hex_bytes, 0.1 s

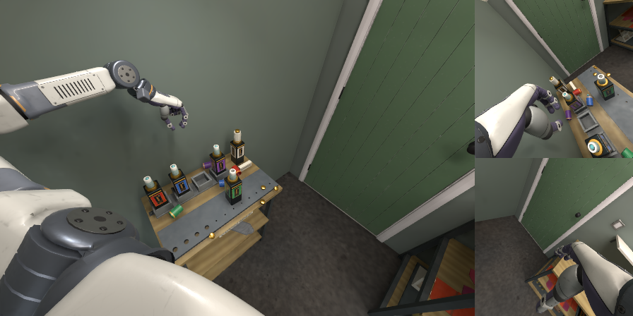R 587 373 -4, 0 100 0, 53 0 85, 96, tips 15 -12 123, 21 106 124, 4 106 125, -13 107 122, -28 104 102. L -226 352 541, 0 100 0, -79 0 -62, 20, tips 15 -29 124, 24 -65 125, 6 -64 125, -9 -40 66, -22 -39 60. Base. Head 32 44. Camera 765, 0 69 72, 100 0 0

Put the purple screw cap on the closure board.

8008008008008008000008008008008008008008008008008008008008008008007D57A18767FB7D981D9CD8018998008007658018007567FD800800800800800800800800800800800
